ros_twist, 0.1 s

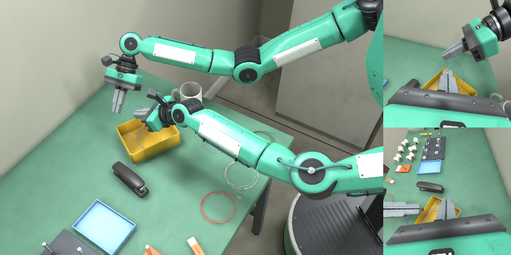R 847 -361 177, 45 54 -71, 76 -65 -1, 2. L 785 -313 181, 63 -61 -47, -70 -72 0, 1. Camera 785 484 1053, -13 -62 -78, -96 27 -6

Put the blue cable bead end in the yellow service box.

right_twist: {linear: {x: 0.005, y: 0.005, z: -0.159}, angular: {x: -0.07, y: 0.07, z: 0.01}}
right_gripper: {position: 0.000}
left_twist: {linear: {x: -0.007, y: 0.013, z: -0.159}, angular: {x: -0.03, y: -0.01, z: 0.00}}
left_gripper: {position: 0.000}
